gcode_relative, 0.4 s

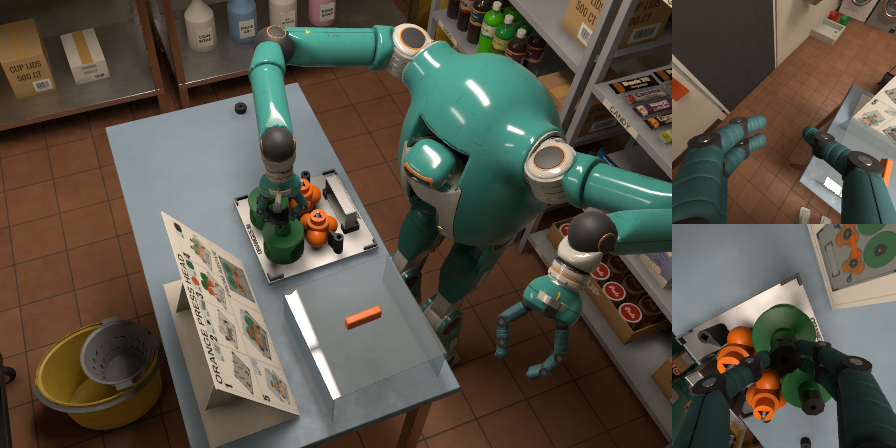R 472 -124 144, -1 0 -100, 81 -59 -1, 26, tips 0 -22 145, 12 20 146, -12 22 146. L 424 503 380, 65 20 -74, 31 -95 1, 39, tips 0 29 146, 12 -27 147, -12 -27 147. Base. Camera 984 696 1376, -39 -47 -79, -80 60 3

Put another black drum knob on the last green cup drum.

T1 G91 G1 X-0.8 Y1.5 Z-10.0 A-0.7 B-0.3 C0.1 S10.9
T2 G91 G1 X0.0 Y0.0 Z0.0 A0.0 B0.0 C0.0 S39.9
